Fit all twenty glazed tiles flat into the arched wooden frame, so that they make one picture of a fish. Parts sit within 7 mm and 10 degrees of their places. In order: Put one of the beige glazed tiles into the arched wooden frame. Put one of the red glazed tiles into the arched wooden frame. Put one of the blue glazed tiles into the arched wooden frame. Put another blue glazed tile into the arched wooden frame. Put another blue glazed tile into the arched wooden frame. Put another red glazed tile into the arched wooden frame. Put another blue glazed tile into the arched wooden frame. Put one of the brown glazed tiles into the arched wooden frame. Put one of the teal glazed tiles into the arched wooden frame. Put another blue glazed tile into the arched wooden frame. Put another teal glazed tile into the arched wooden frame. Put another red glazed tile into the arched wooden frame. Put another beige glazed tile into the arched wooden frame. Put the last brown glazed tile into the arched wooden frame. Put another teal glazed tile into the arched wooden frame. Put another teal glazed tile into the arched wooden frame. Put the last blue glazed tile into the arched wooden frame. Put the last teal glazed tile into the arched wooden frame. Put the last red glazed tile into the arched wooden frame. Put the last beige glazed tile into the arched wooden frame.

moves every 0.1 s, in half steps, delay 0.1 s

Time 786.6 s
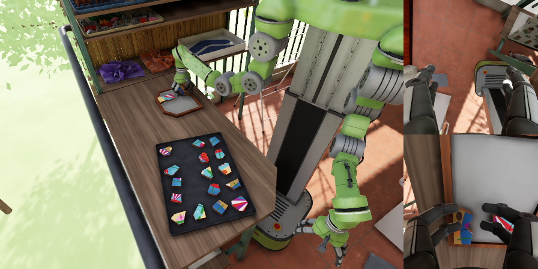C546 R471705542499600501420500440035t519474631i518526631m482524631r482475631e530656495 L600705328500600500426500567126t518574647i518426647m482426647r482574647e632660395

R502498362499456498500
R501500360499456498500
R501500360497456499500
R501500360497456499500e537502450
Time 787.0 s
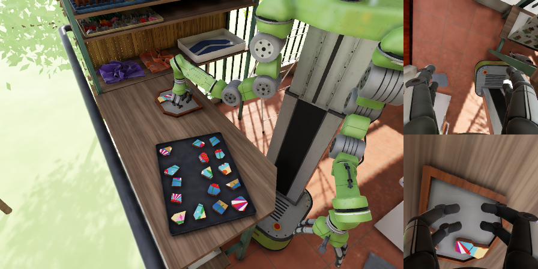C546 R471705510500600501445501416033t518475631i518525631m482524630r482475631e539660479 L600705328500600500426500567126t518574647i518426647m482426647r482574647e632660395

R501500360498454501500e534500456 Le500498500
R502502362498454501500e528500463 Le500502500
R501502360497456499500
R501500360497456499500
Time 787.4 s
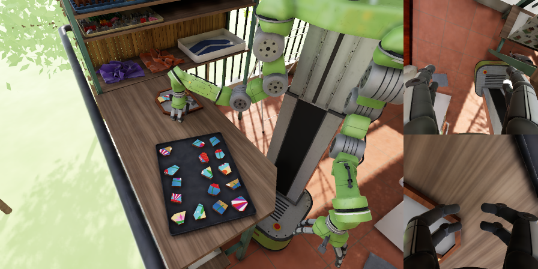C546 R471705486499600501470501405033t518475631i518525631m482524630r482475631e545660472 L600705328500600500426500567126t518574647i518426647m482426647r482574647e632660395

R499500361497456499500
R501500360500456500500
R501500360500454500500
R501500360497454499500
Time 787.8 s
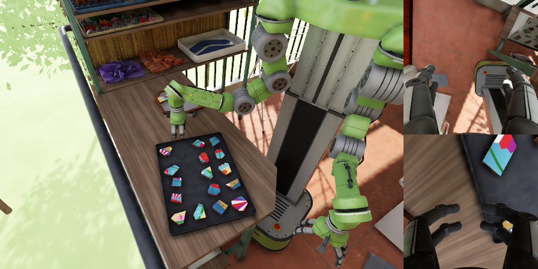C546 R472705454499600502505502400033t518475631i518525631m482524630r482475631e546660465 L600705328500600500426500567126t518574647i518426647m482426647r482574647e632660395

R499500361497456499500
R499500361497456499500
R499500361498456501500
R500500363498456501500
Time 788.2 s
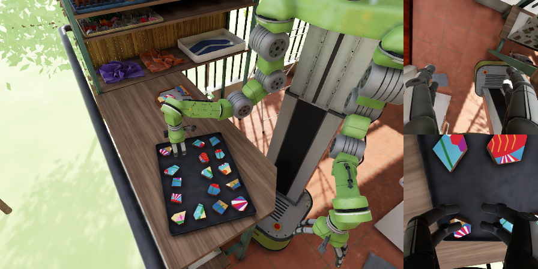C546 R472705425500600502535502407033t518475631i518525631m482524630r482476631e540659457 L600705328500600500426500567126t518574647i518426647m482426647r482574647e632660395

R502500371497458499500
R500502381497462499500
R501504401498468501500
R500506420496474502500
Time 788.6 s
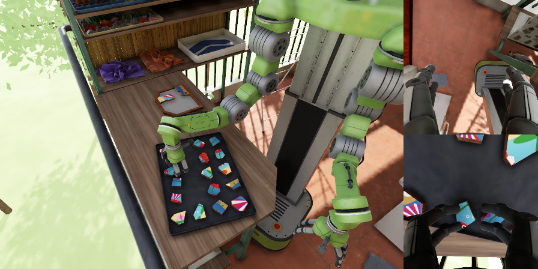C546 R472706401500600502559502419033t518475631i518525631m482524630r482476631e533657446 L600705328500600500426500567126t518574647i518426647m482426647r482574647e632660395

R500508442496482502500
R500508460497488499500
R501506479498492501500
R500504491498496501500
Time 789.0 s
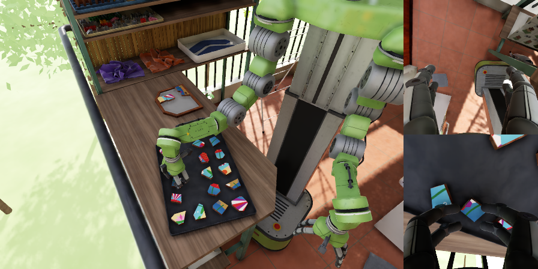C546 R472708392500600501567501426033t518475631i518525631m482524630r482476631e531656441 L600705328500600500426500567126t518574647i518426647m482426647r482574647e632660395

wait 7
R501498502
hold
hold
R504504503
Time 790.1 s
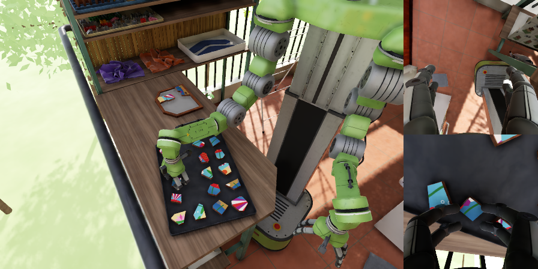C546 R472708392499600500567501426033t518475631i518525631m482524630r482476631e531656441 L600705328500600500426500567126t518574647i518426647m482426647r482574647e632660395

R504510503500498500500
R504514503
R504514503
R504514503499500498500
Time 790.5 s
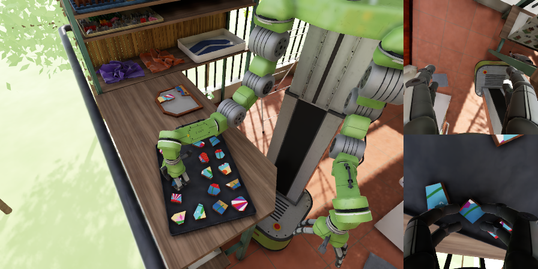C546 R472710392500600500568501427033t518475631i518525631m482524630r482476631e531657442 L600705328500600500426500567126t518574647i518426647m482426647r482574647e632660395

R501510502t500502500i500497500m500497500r500503500
R500504500t500505500i500495500m500495500r500505500
Ri500495499r500505500
Ri500495499m500495500r500505500
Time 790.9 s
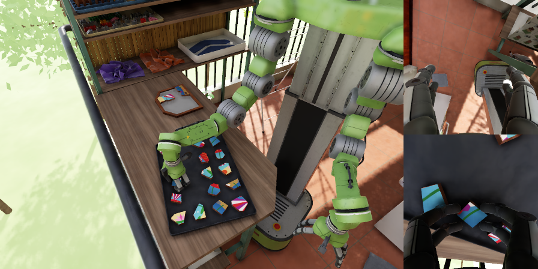C546 R473712392501600500568500427027t518478631i518522631m482521630r482479631e531657442 L600705328500600500426500567126t518574647i518426647m482426647r482574647e632660395

Rt500498499i500498500m500500501r500505500
Ri500499500r500505500
Ri500501500m500501500r500505500
Rr500502500
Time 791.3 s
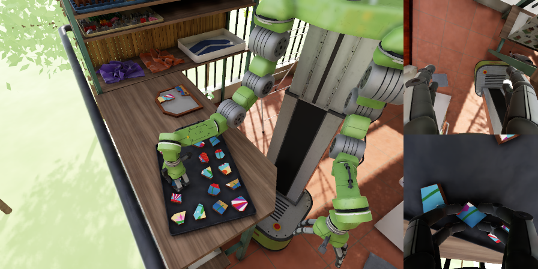C546 R473712392500600500568500427026t518478630i518519631m482520631r482484631e531657442 L600705328500600500426500567126t518574647i518426647m482426647r482574647e632660395

Rt500504499i500494498m500494497r500504498
Rt500507498i500489496m500489495r500508495
Rt500509497i500486493m500485493r500512493
Rm500486493
